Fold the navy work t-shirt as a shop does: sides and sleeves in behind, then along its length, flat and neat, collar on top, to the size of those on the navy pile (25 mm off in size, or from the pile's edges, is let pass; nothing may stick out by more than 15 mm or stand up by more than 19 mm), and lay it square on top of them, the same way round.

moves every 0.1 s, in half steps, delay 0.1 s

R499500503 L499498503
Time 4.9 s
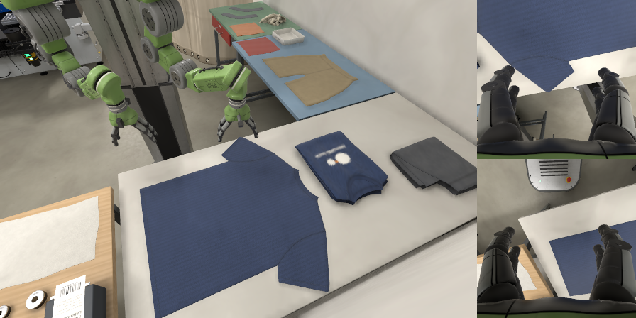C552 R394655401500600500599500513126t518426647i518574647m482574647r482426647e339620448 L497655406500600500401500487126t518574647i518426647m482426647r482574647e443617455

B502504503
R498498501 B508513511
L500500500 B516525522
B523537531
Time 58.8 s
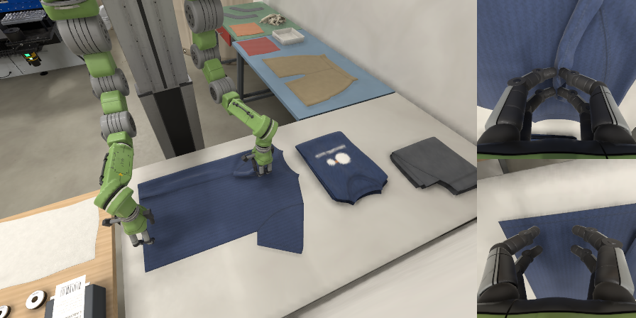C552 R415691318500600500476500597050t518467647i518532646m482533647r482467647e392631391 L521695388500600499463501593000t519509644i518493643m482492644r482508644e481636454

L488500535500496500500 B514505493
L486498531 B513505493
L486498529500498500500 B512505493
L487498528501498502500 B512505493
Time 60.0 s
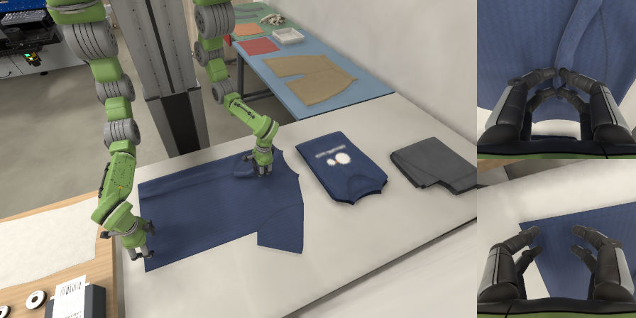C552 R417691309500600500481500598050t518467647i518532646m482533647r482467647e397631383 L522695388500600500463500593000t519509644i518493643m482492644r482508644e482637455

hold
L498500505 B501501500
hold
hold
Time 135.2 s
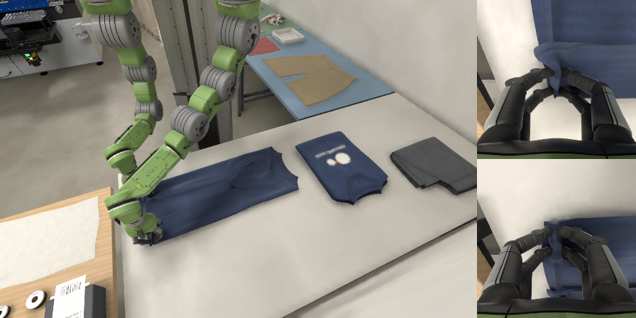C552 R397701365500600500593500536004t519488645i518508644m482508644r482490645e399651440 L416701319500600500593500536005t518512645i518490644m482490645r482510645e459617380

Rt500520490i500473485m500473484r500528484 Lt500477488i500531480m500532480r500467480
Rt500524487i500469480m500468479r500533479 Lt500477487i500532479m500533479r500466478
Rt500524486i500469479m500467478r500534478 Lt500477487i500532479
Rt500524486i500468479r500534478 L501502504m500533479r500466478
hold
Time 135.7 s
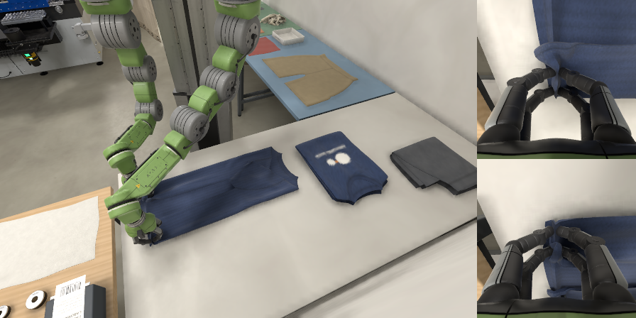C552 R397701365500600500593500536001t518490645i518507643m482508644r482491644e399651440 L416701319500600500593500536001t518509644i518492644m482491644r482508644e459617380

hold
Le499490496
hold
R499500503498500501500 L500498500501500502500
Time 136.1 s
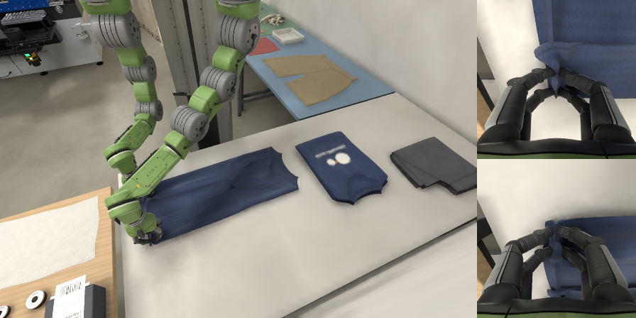C552 R397701365499600500593500536001t518490645i518506643m482508644r482491644e399650441 L416700319500600500593500536001t518509644i518492644m482491644r482508644e459615380

R496492501 L497490499
R494484500496500501500 L493482498500500504500
R491476499495500504500 L491474499498500507500
R489470498495500504500 L493470498m500534478
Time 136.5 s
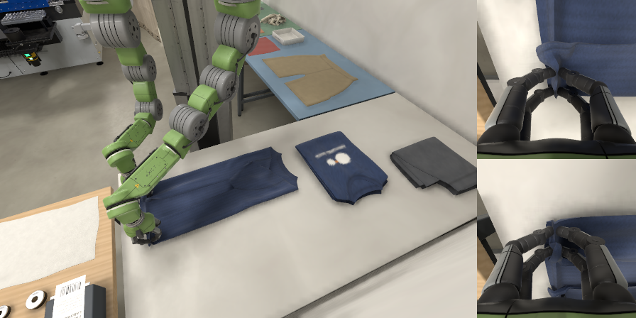C552 R396699364499600498593502536001t518490645i518506643m482508644r482491644e399650442 L414698319498600500593502536001t518509644i518492644m482491644r482508644e459616380

R489466498495500504500 L490466495500500506500
R489468498495500504500 L490466495500500506500t500477487i500533479
R490468495495500504500 L490466495500500506500
R490470497495500504500 L490470495500500506500
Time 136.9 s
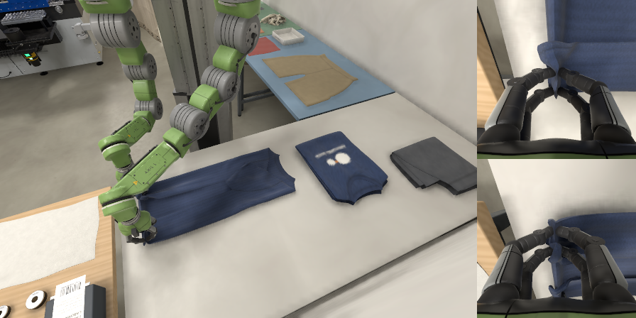C552 R393692364496600495593506536001t518490645i518506643m482507644r482491644e399649441 L412692318493600500593506536001t518509644i518492644m482491644r482508644e460614380

R491472499496500506500 L490470495500500506500i500533478
R491474499 L493474498500500504500
R493478498497500503500 L494478500500500504500
R496486500 L496486501
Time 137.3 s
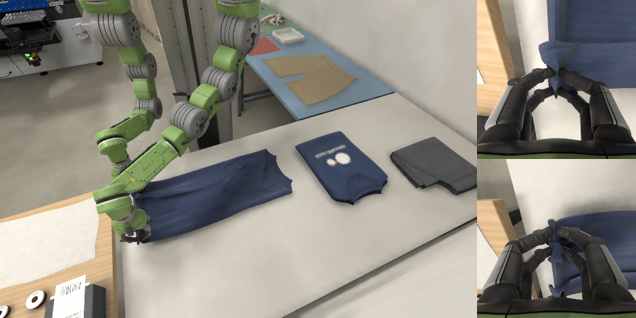C552 R391686363493599492593509535001t518490645i518506643m482507644r482491644e399648441 L410686316490599500593510536001t518509644i518492644m482491644r482508644e460612380

hold
hold
hold
hold
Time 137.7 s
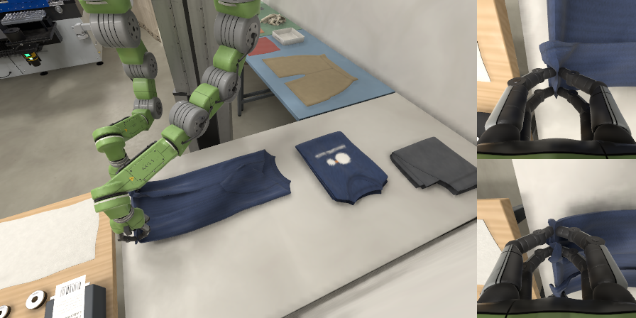C552 R390685363492599491593510535001t518490645i518506643m482507644r482491644e399648441 L409685316489599500593510536001t518509644i518492644m482491644r482508644e460612380

hold
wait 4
R498490501498500501500e501490502 L498490501499500503500e499484496
R494482500497500503500 L495482498e499482496
R490476497495500504500 L490476497500500504500
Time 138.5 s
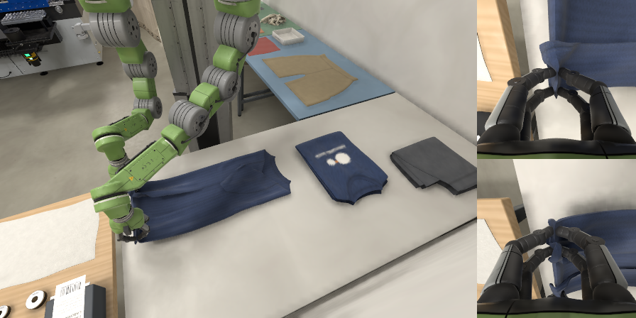C552 R390683362492599490593511535001t518490645i518506643m482507644r482491644e399646441 L408683316488599499593512536001t518509644i518492644m482491644r482508644e459610379

R490474497495500504500 L489476500500500504500
R488470496495500504500 L488466496498498507500
R486466497495502504500 L488466496498498507500
R485464495493502505500 L487464494500500506500
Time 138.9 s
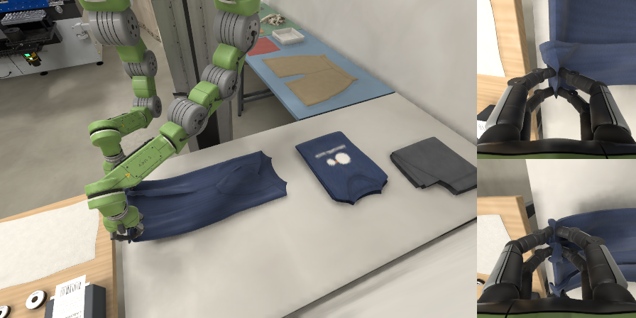C552 R387678361489599487593515534000t518490645i518506643m482507644r482490644e399645441 L405677315484599499592515537001t518509644i518492644m482491644r482508644e459608379

R483462496494502507500 L483462496501500508500
R483460496494500507500 L483460496499500509500
R483460496494500507500 L483460496499500509500
R483460496493502505500 L483458496499500509500
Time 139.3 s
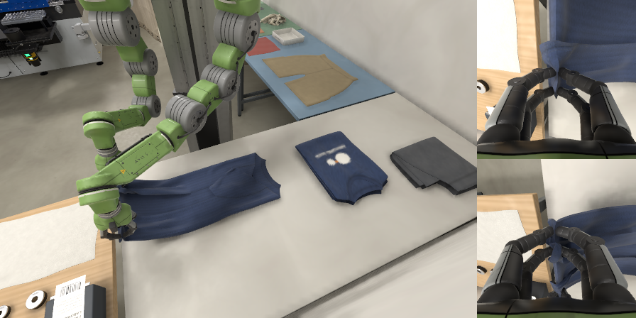C552 R383671360485597483592520533000t518490645i518506643m482507644r482490645e399644440 L402671314479598499591520537001t518509644i518492644m482491644r482508644e459606378

R483460496493502505500 L485458495500500506500
R483460494494500507500 L485460495500500506500
R485460495494500507500 L483460494499500509500
R485462495494500507500 L485464495499498509500
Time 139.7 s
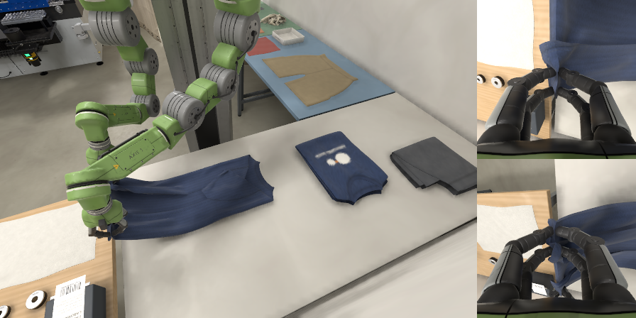C552 R379661358481596478592525531000t518490645i518506643m482507644r482490645e399641438 L397661312473596499589525537001t518509644i518492644m482490644r482508644e458601377

R486466497495502504500 L488464496498498507500
R488470496495502504500 L489468498500500504500
R489470498495500504500e499484496 L489470498500500506500e495490493
R490474497495500504500 L490474497500500506500e498492494
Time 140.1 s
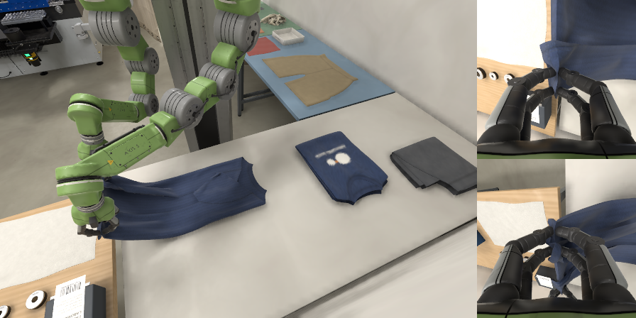C552 R375655357478594475591529530000t518490645i518506643m482507644r482490645e398639436 L394655311469595498588529537001t518509644i518492644m482490645r482508644e457598376

R493480498 L493480498500500504500
R498486501497500503500 L498488501
R501494502 L501494502
Rr500535477
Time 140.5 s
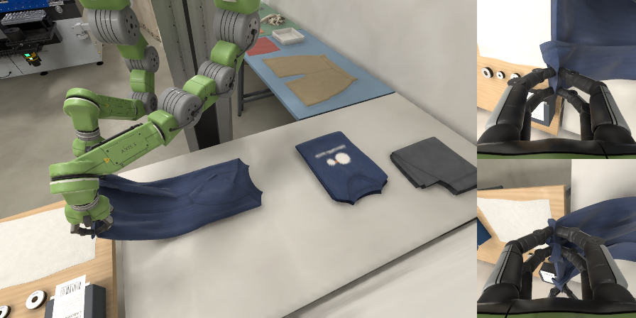C552 R374652357477593473590531529000t518490645i518506643m482507644r482490645e398638436 L393652310468595498587531537001t518509644i518492644m482490645r482508644e457597375

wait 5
L503496503
hold
hold
hold
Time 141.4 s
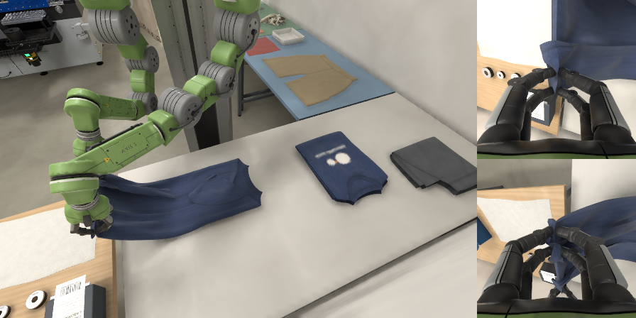C552 R374652357477593473590531529000t518490645i518506643m482507644r482490645e398638436 L393652310467595498587531537001t518509644i518492644m482490645r482508644e457597375

hold
R503494501 L503494501
R503480501e500482496 L503482501e499484498
R501464504e499464498 L503464503e500464500
R501450504e500448500 L503450503e500448500
R503444503e499444496 L503444503e499446498
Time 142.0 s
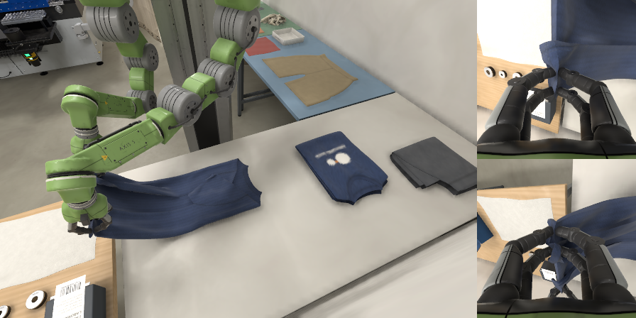C552 R374647356477593473590531529000t518490645i518506643m482507644r482490645e398631436 L393647310467595498587531537001t518509644i518492644m482490645r482508644e457591375

R503442503e500446494 L503440503e499446498
R503444501e500450494 L503444503e499448498
R501454502e499454498 L503456501e499454498
R501470502e500466500 L501472502e499466498
